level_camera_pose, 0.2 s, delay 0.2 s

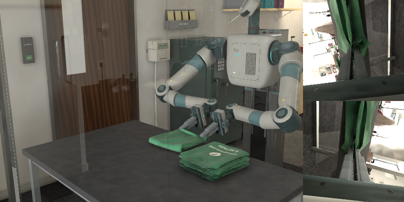R 151 588 1780, -71 32 -63, -24 -95 -21, 5. L 247 589 1668, -71 32 -63, 24 95 21, 5. Base. Camera 610, 0 23 97, 100 2 0
R538647695429532437476405479005 L562647667429532437524595521005 B500500500

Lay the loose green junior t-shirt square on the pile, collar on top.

R539647697428526435481403483000 L563647668428526436519597517000
